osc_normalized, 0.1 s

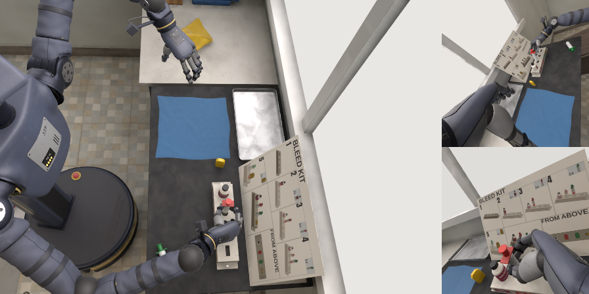R 672 -53 945, -6 86 -50, 100 7 0, 15, tips 15 29 124, 23 60 126, 6 59 125, -10 42 56, -22 42 51. L 441 311 1133, 0 0 -100, -85 52 0, 96, tips 15 12 123, 21 -106 124, 4 -106 125, -13 -107 122, -28 -104 102. Base. Camera 578 -375 1995, 4 45 -89, 99 13 11

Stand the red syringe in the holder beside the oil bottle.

[0.001, 0.002, -0.004, 0.000, 0.000, 0.000, 0.99, 0.000, 0.000, 0.000, 0.000, 0.000, 0.000, 0.000, 0.000, 0.000, 0.000, 0.000, 0.000, 0.000, 0.000, 0.000, 0.000, 0.000, 0.000, 0.000, 0.000, 0.000, -1.00, 0.000, 0.000, 0.000, 0.000, 0.000, 0.000, 0.000, 0.000, 0.000, 0.000, 0.000, 0.000, 0.000, 0.000, 0.000, 0.000, 0.000, 0.000]
